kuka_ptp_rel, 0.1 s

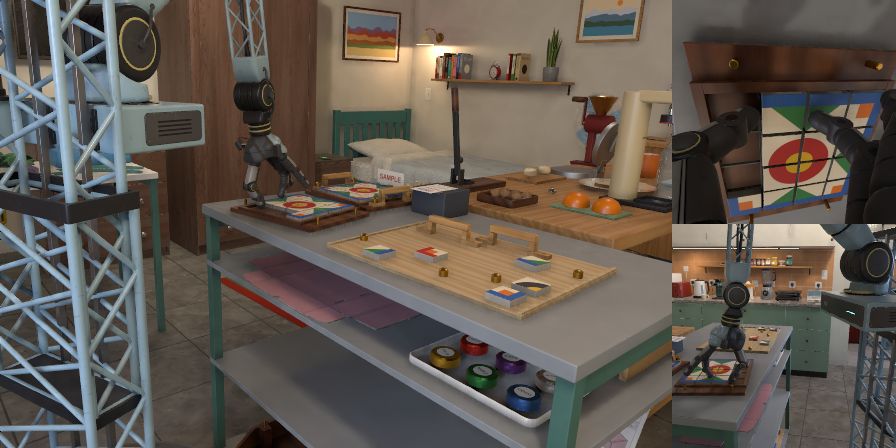R joints -7 40 -4 134 -1 -5 16, 565 14 47, 20 -3 -98, 96 -18 21, 53, tips 0 -39 176, 30 105 172, 0 37 178, -30 110 169. Torso joints 658. Camera -655 -899 373, 84 48 -26, 50 -86 3

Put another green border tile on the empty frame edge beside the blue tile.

PTP_REL {A1 0.26, A2 -0.15, A3 0.05, A4 0.16, A5 -0.14, A6 -0.03, A7 -0.09}
GRIP(56.4)
SET_index({index_x 0.0, index_y 2.4, index_z -1.6})
SET_ring({ring_x 0.0, ring_y 4.6, ring_z -3.2})
